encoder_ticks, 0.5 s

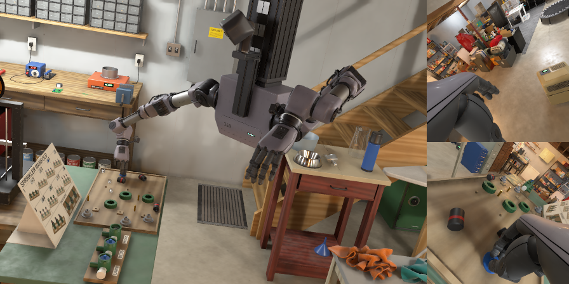R joints -28 62 36 135 -73 -132, 71 -674 36, 0 0 -100, 64 77 0, 2, tips 15 38 124, 21 56 125, 5 53 126, -11 40 62, -27 37 56. L joints -23 143 74 -26 44 166, 593 425 635, 0 0 -100, -100 0 0, 96, tips 15 12 123, 26 -105 124, 5 -106 125, -16 -106 122, -40 -102 103. Torso joints 792. Base. Camera 1642 995 1148, -76 -54 -36, -62 77 16
1727,2751,2459,3584,1222,551,2,15,38,124,21,56,125,5,53,126,-11,40,62,-27,37,56,1789,3674,2885,1756,2551,3935,96,15,12,123,26,-105,124,5,-106,125,-16,-106,122,-40,-102,103,792,0,0,2048

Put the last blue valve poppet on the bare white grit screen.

1562,2897,2739,3726,1257,656,0,16,46,121,21,52,124,5,49,124,-11,41,58,-27,38,52,1789,3674,2884,1756,2552,3935,96,15,12,123,26,-105,124,5,-106,125,-16,-106,122,-40,-102,103,792,0,0,2048
